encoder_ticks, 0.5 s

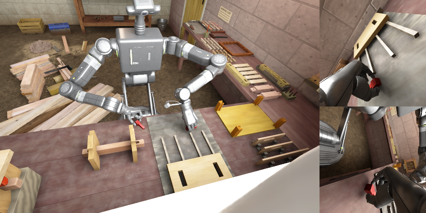R joints 49 45 -54 111 92 -66 -86, 410 -83 21, 38 28 -88, -58 81 0, 16, tips 15 25 124, 15 68 126, 6 43 74, -10 40 66, -21 39 59. L joints 95 43 -108 110 43 -77 77, 518 218 34, -2 26 -96, -100 -7 0, 16, tips 15 -25 124, 15 -68 126, 7 -44 74, -10 -40 66, -21 -39 60. Torso joints 246. Base. Camera 983 -146 792, -64 22 -73, 24 97 8
2605,2557,1434,3307,3090,1293,1072,16,15,25,124,15,68,126,6,43,74,-10,40,66,-21,39,59,3131,2538,815,3297,2538,1169,2926,16,15,-25,124,15,-68,126,7,-44,74,-10,-40,66,-21,-39,60,246,0,0,2048

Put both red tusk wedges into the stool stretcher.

2601,2556,1432,3302,3087,1296,1066,0,15,30,124,16,57,126,6,43,74,-10,40,66,-21,38,60,3126,2538,813,3294,2532,1173,2929,0,15,-31,124,16,-58,124,7,-44,74,-10,-40,66,-21,-39,60,246,0,0,2048
